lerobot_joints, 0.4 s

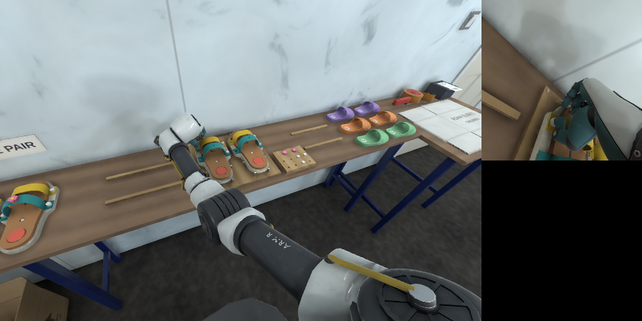R joints 58 -7 42 -31 -58 17, 736 -223 35, 5 -28 -96, 98 -17 10, 9, tips 17 31 105, 18 65 108, 6 44 74, -10 40 66, -21 39 60. Torso joints 272. Base. Head -30 40. Camera 112 -44 583, 60 -38 -71, -49 -87 5
{"j1.pos": 58.1, "j2.pos": -7.2, "j3.pos": 42.3, "j4.pos": -31.1, "j5.pos": -58.0, "j6.pos": 17.3, "grip.pos": 9, "thumb_x.pos": 16.6, "thumb_y.pos": 30.7, "thumb_z.pos": 105.0, "index_x.pos": 17.7, "index_y.pos": 64.8, "index_z.pos": 107.6, "middle_x.pos": 6.3, "middle_y.pos": 43.7, "middle_z.pos": 74.3, "ring_x.pos": -9.6, "ring_y.pos": 40.1, "ring_z.pos": 65.9, "little_x.pos": -21.5, "little_y.pos": 38.8, "little_z.pos": 59.7, "t1.pos": 272.1, "forward.pos": 0.0, "left.pos": 0.0, "turn_left.pos": 0.0, "pan.pos": -29.7, "tilt.pos": 40.0}

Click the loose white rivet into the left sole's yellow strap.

{"j1.pos": 58.1, "j2.pos": -6.8, "j3.pos": 38.7, "j4.pos": -31.8, "j5.pos": -55.1, "j6.pos": 19.1, "grip.pos": 11, "thumb_x.pos": 18.3, "thumb_y.pos": 28.2, "thumb_z.pos": 107.3, "index_x.pos": 17.5, "index_y.pos": 63.9, "index_z.pos": 107.4, "middle_x.pos": 6.3, "middle_y.pos": 43.9, "middle_z.pos": 74.5, "ring_x.pos": -9.6, "ring_y.pos": 40.0, "ring_z.pos": 65.6, "little_x.pos": -21.1, "little_y.pos": 38.9, "little_z.pos": 59.2, "t1.pos": 271.6, "forward.pos": 0.0, "left.pos": 0.0, "turn_left.pos": 0.0, "pan.pos": -29.5, "tilt.pos": 40.1}
